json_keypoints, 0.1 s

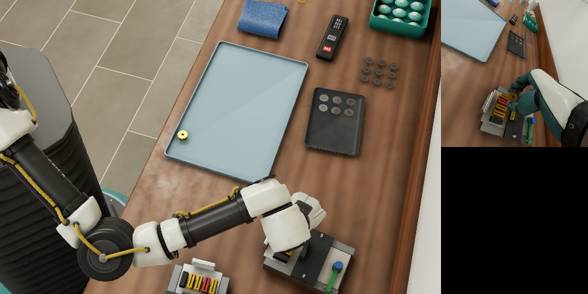R 478 -514 102, 0 0 -100, 86 52 0, 17, tips 15 29 124, 25 60 126, 6 62 125, -10 42 56, -22 42 51. Base. Camera 105 -886 1192, 25 48 -84, 88 -47 0
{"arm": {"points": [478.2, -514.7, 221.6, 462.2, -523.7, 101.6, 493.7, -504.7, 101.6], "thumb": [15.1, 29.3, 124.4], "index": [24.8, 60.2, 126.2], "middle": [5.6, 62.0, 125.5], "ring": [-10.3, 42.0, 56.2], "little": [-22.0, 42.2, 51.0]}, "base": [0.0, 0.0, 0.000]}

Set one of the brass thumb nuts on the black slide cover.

{"arm": {"points": [466.7, -565.2, 227.6, 456.9, -570.6, 107.6, 476.8, -561.3, 107.6], "thumb": [17.4, 47.4, 118.3], "index": [22.5, 49.8, 122.9], "middle": [5.4, 53.8, 122.3], "ring": [-10.6, 42.2, 56.1], "little": [-21.6, 42.2, 50.8]}}
